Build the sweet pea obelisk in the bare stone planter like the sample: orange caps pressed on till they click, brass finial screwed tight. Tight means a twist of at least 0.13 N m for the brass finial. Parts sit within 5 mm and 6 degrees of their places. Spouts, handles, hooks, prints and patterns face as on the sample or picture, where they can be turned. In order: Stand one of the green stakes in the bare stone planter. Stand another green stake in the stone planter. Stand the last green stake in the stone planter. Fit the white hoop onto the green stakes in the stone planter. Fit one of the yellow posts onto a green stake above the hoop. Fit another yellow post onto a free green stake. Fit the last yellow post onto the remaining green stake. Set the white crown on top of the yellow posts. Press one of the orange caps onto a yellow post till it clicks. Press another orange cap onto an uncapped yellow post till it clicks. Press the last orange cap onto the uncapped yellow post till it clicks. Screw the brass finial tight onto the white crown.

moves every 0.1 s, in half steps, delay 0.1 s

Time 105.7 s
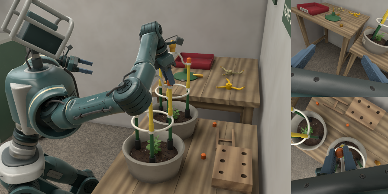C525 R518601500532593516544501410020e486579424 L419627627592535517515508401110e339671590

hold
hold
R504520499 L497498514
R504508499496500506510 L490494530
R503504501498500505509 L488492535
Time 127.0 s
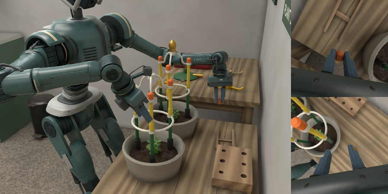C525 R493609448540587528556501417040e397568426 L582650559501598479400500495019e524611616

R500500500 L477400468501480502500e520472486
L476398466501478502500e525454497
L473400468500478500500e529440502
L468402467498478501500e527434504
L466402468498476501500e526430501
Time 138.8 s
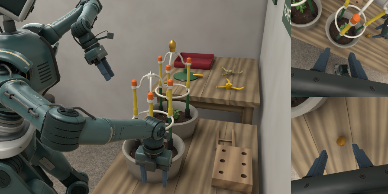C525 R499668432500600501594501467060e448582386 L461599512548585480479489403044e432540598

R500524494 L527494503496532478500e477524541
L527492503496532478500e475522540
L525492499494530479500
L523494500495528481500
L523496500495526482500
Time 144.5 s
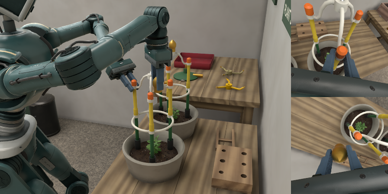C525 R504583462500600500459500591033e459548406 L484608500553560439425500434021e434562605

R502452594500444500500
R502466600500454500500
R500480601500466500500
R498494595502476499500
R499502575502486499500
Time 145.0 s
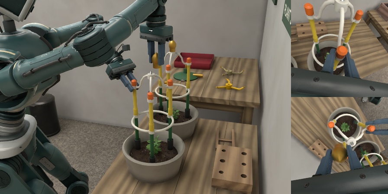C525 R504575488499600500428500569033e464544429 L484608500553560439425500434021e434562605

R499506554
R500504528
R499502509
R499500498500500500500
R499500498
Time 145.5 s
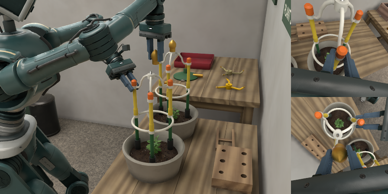C525 R504576495500600500426500567033e464544436 L484608500553560439425500434021e434562605

R499500498
R489504489
R479508478
R478512476
R482516481
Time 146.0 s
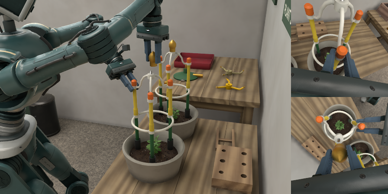C525 R501578492500600500426500567033e464545430 L484608500553560439425500434021e434562605

R490520491
R497520497
R500520500
R500520500e500502496
R500514500
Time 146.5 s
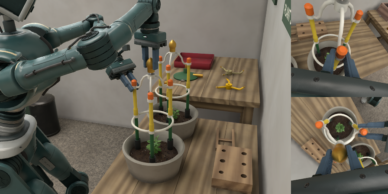C525 R499583490499600500426500567033e465547427 L484608500553559439425500434021e434562605

hold
hold
R500504500500538500508
R500504500500578500500
R500504500500602500500
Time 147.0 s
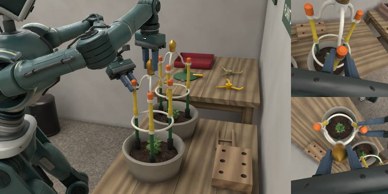C525 R499583491500600500446500584034e464546427 L484608500553559439425500434021e434562605

R502504499500612500500
R502504499498616501500e494484500
R500504500498614501500
R500504500497614499500
R499504498498616501500
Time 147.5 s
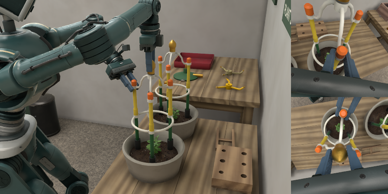C525 R499583491500600500544500590034e463543427 L484608500553559439425499434021e434562605

R500504500498616501500
R500506500498616501500e492482501
R500506500498614501500
R499506498498614501500
R499506498498616501500
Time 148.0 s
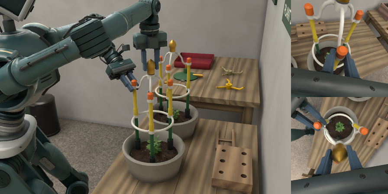C525 R499583491500600500600500506034e461539427 L483608500553559439425500434021e434562605

R499506498498616501500
R500506500498614501500e491482505
R500506500498614501500
R500506500498616501500
R499506498498616501500
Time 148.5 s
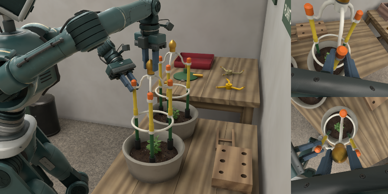C525 R499583491500600500555500417034e459534428 L483608500553559439425500434021e434562605

R499506498498616501500e488476509
R499506498498614501500
R500506500498614501500
R500506500498614501500
R500506500498614501500
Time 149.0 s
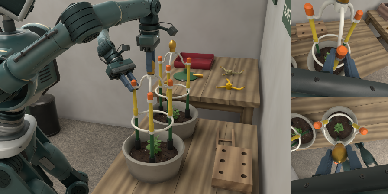C525 R499583491500600500456500410034e456529430 L484608500553559439425500434021e434562605

R497506499498614501500e484476515
R498506501498616501500
R498506501498616501500
R500506500498616501500
R499506498498614501500
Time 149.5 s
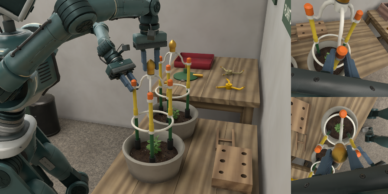C525 R499583491500600500401500483034e453524432 L483608500553559439425500434021e434562605

R500506500498608501500
R500506500498594501500e481476524
R500506500498558501500
R500506500498522501500
hold
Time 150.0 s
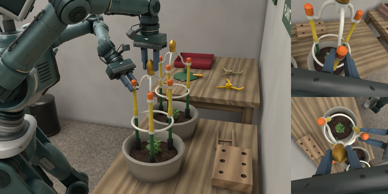C525 R499583491500600500417500556034e449518437 L484608500553559439425500434021e434562605

hold
R500500500500500500500
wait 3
R500504500500492500514
R500506500498478501500
R500506500498442501500
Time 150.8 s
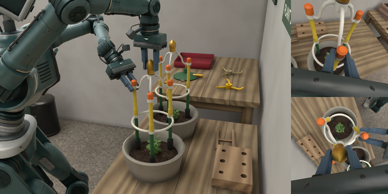C525 R499583491500600500416500554035e449518437 L484608500553559439425500434021e434562605

R500502500501408502500
R500500500501390502500
R500498500500386500500
R500498500500386500500
R500500500501386502500
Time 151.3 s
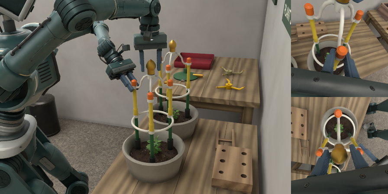C525 R499584491500600499405499468048e454525432 L484608500553559439425500434021e434562605

R500502500501386502500
R502500499502386499500e511518489
R500500500500386500500
R500500500500386500500
R500500500501388502500
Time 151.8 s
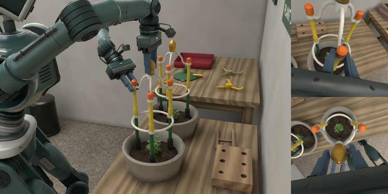C525 R499584491500600499481499402048e457530429 L484608500553560439425499434021e434562605

R500500500501388502500
R500500500500386500500
R501500502500386500500e506514493
R500500500501386502500
R500500500501386502500
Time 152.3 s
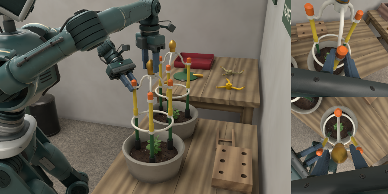C525 R499584490500600499567500426048e459535428 L484608500553560439425500434021e434562605

R500502500500386500500
R500500500500386500500
R500500500501386502500
R500500500501386502500e506512498
R500500500500386500500
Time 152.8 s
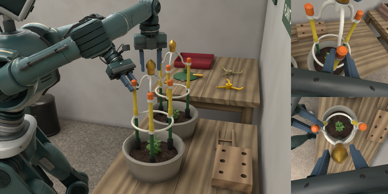C525 R499584491499600499595501532048e462541427 L484608500553560439425500434021e434562605

R500498500500386500500
R500500500501386502500
R500502500501386502500
R500500500500386500500
R500500500500386500500
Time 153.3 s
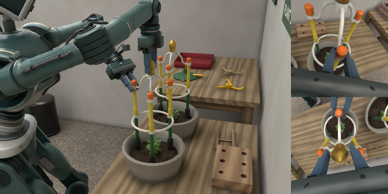C525 R499584490499600499520501598048e464545427 L484608500553559439425500434021e434562605

R500500500500386500500e503508501
R500500500501388502494
R500498500501394502500
R500500500500406500500
R500502500500442500500
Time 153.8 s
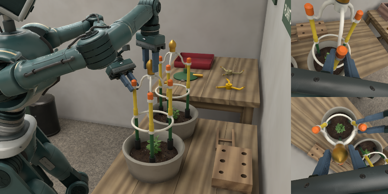C525 R499584490499600500428500569042e465548427 L484608500553560439425500434021e434562605

R500502500500478500500
hold
hold
hold
hold
R500500500500508500460
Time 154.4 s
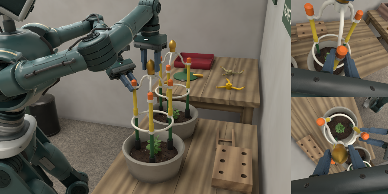C525 R499584490499600499417500556042e465548427 L484608500553560439425500434021e434562605

R500500500500522500500
R500500500500558500500
R500500500500594500500e496486500
R500502500500610500500
R500502500499614498500
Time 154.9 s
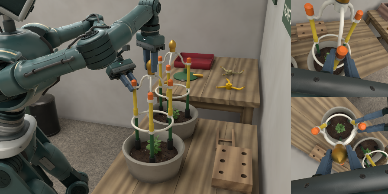C525 R499584491499600500463500593033e464546427 L484608500553560439425500434021e434562605

R500502500499614498500
R500502500500614500500
R502502499498614501500e494484502
R502502499497614499500
R500502500497614499500
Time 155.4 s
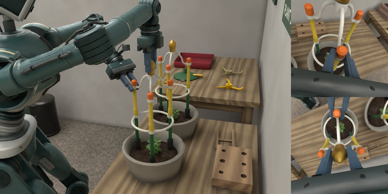C525 R499584491499600500554500584033e463543427 L484608500553560439425499434021e434562605

R499502498497614499500
R499502498498614501500e493480503
R499502498498614501500
R499502498498614501500
R500502500498614501500
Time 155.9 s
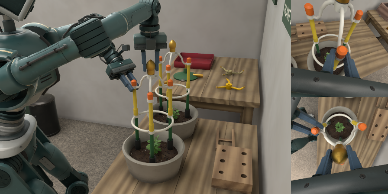C525 R499584491500600501599500485033e461538427 L483608500553560439425500434021e434562605

R500502500498614501500
R500502500498614501500e490478508
R499502498498614501500
R499502498498614501500
R499502498498614501500
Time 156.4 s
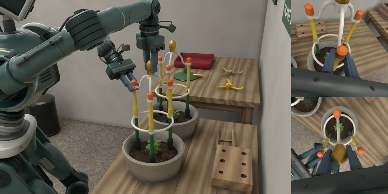C525 R499584491500600500536500407033e459533428 L483608500553559439425500434021e434562605

R500502500498614501500e487478511
R498502501498614501500
R498502501498614501500
R498502501498614501500
R500502500500614500500e486476514
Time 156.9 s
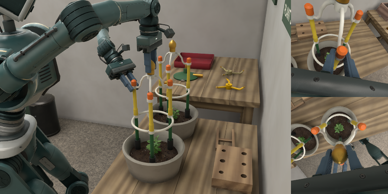C525 R499584491500600500438500422033e456528430 L483608500553559439425499434021e434562605

R500504500500614500500
R498504501498614501500
R498504501500614500500
R500504500500612500500
R500504500498606501500
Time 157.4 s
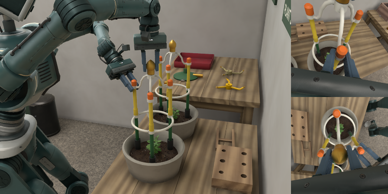C525 R499584490500600500401500514033e452522434 L483608500553559439425500434021e434562605

R500504500498594501500e480474525
R500502500500558500500
hold
hold
R500502500500500500500
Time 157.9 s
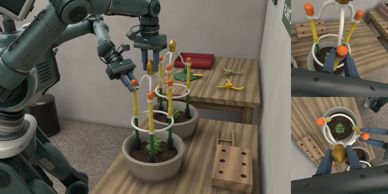C525 R499584491500600500417500556033e449518437 L484608500553559439425500434021e434562605

hold
hold
R500502500498492501514
R500502500498476501500
R500500500500440500500
R500500500503406501500
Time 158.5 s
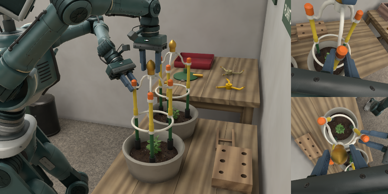C525 R499585491499600499411500546047e449519437 L484608500553559439425500434021e434562605

R502500499501390502500
R502500499500388500500
R501498502502388499500
R500498500501386502500e510518488
R500500500501386502500
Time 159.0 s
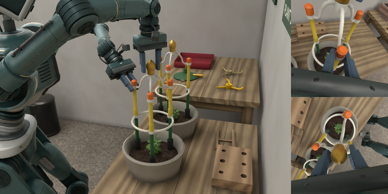C525 R499584490499600500420499440047e454526432 L484608500553559439425499434021e434562605

R500500500500386500500
R500500500500386500500
R500500500500386500500
R500500500501386502500
R500500500501386502500
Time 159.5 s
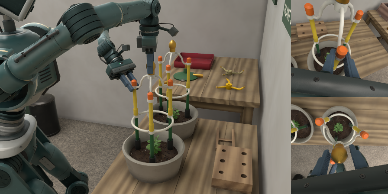C525 R499584490499600499512499401047e458532429 L484608500553559439425500434021e434562605

R500500500500388500500e509516495
R500500500502388499500
R500500500501386502500
R500500500501386502500
R501500502500386500500
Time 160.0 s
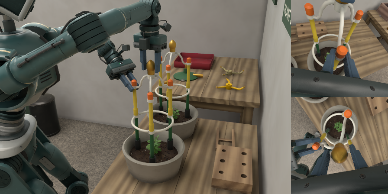C525 R499584490499600499592501460047e461537427 L484608500553559439425500434021e434562605

R500500500500386500500e506512498
R500500500500386500500
R500500500501386502500
R500502500501386502500
R500500500500386500500
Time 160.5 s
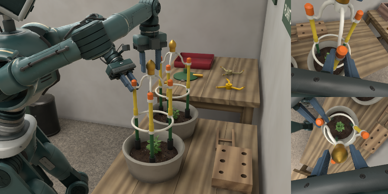C525 R499584491499600499581501559047e463541427 L484608500553560439425500434021e434562605

R500500500500386500500
R500500500500386500500e504512500
R500500500501386502500
R500500500501386502500
R500500500500386500500
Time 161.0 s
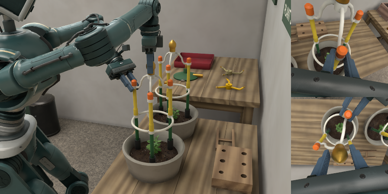C525 R499584491499600500489500599047e464545427 L484608500553559439425500434021e434562605

R500500500500388500494
R500500500500394500500e503506501
R500500500500406500500
R500500500500440500500
R500500500
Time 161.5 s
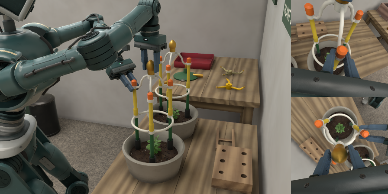C525 R499584491500600500418500557041e465548427 L484608500553560439425500434021e434562605

hold
hold
R500500500500500500497
R500500500500500500496
R500500500500500500497
hold
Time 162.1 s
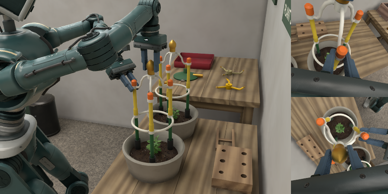C525 R499584491500600499417500556035e465548427 L484608500553560439425500434021e434562605

R500500500500500500497
hold
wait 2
R500500500500522500500
R500500500500560500500
R500500500500592500500
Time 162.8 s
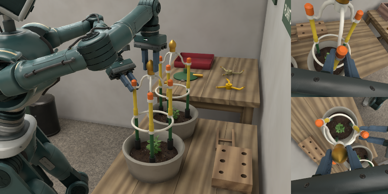C525 R499584491499600500430500571034e465547427 L484608500553560439425500434021e434562605

R500502500500608500500e496486500
R500502500500612500500
R500502500500614500500
R500502500500614500500
R500502500497614499500e494484500
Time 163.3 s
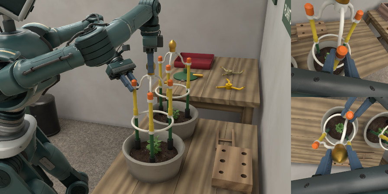C525 R499584491499600500523500597034e464544427 L484608500553560439425500434021e434562605

R500502500497614499500
R500504500500614500500
R499504498500614500500
R499504498500614500500e492480501
R500504500500614500500
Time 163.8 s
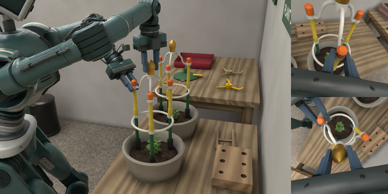C525 R499584491499600500596501528034e462540427 L484608500553559439425500434021e434562605

R500504500498614501500
R500504500498614501500
R500504500499614498500
R500504500499614498500e489478504
R499504498498614501500
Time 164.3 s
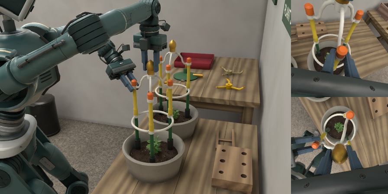C525 R499584491500600500573500431034e460535427 L483608500553559439425500434021e434562605

R500504500498614501500
R500504500498614501500
R500504500499614498500
R500504500497614499500e487476509
R500504500498612501500
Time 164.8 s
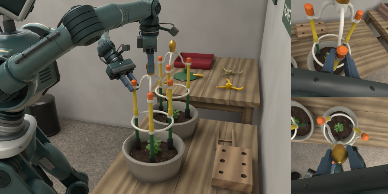C525 R499584491500600500477500403034e457530429 L484608500553560439425500434021e434562605

R500504500498614501500
R499504498498614501500
R498504501497614499500e482474515
R498504501497614499500
R500504500500616500500
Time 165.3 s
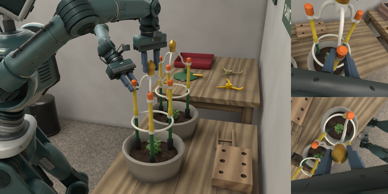C525 R499585491500600500404500471035e453524432 L483608500552559439424499435021e434562605

R500502500500612500500
R500502500498606501500
R500502500498582501496
R500502500500542500508
hold
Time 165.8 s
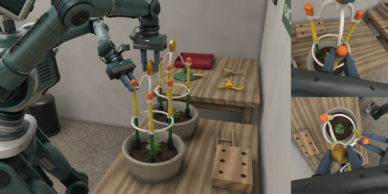C525 R499585491500600500411500545035e450520436 L483608500552559439424500435021e434561605

hold
hold
L502500499500498500500
hold
hold
hold
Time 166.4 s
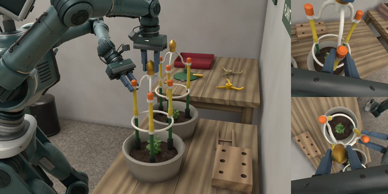C525 R499585491500600500411500546034e450520436 L483608500553560439425500434021e434562605

R500502500500500500513
hold
hold
hold
R500498500500494500500
R500498500500488500500
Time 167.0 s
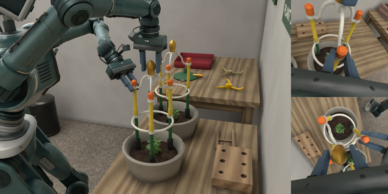C525 R499585491500600500411500545047e450520436 L484608500553560440425499434021e434562605

R500498500500462500500
R500500500500424500500
R500500500501406502494
R500498500501416502500e510512492
R500498500500444500500
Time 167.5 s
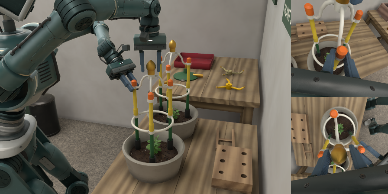C525 R499585490499600500401499486041e453523433 L484608500553560440425499434021e434562605

R500500500499474498500
hold
R500500500500500500500
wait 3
R500500500500500500497
R500500500500500500496
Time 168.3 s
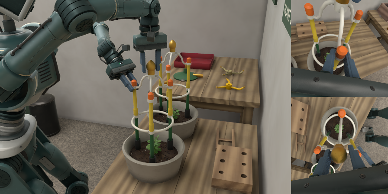C525 R499585491500600500403499475041e453523433 L484608500553560440425499434021e434562605

hold
R500500500500500500497
hold
R500500500500500500497
hold
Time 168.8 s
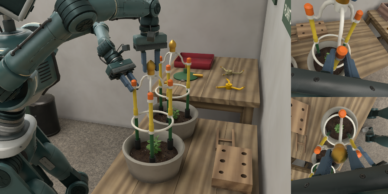C525 R499585491500600500403500475034e453523433 L484608500553560440425500434021e434562605

hold
R500500500500514500500
R500502500500540500500
R500502500500560500500
R500502500500568500508
R500502500500556500500 L501500502
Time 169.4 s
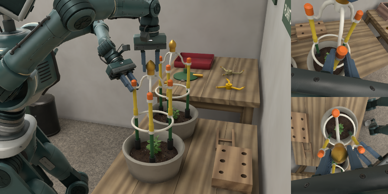C525 R499585491500600500401500511035e451522434 L484608500552560439424500435021e434562605

R500502500500528500500
hold
hold
hold
hold
R499502498500502500510 L501500502500498500510
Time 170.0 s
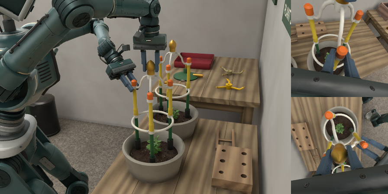C525 R499585491500600500403500522034e451521435 L484608500552560439424500434021e434562605

R499502498500502500509 L501500502500498500509
L500500500
hold
R501488502 L494494507
R501468502 L486484518
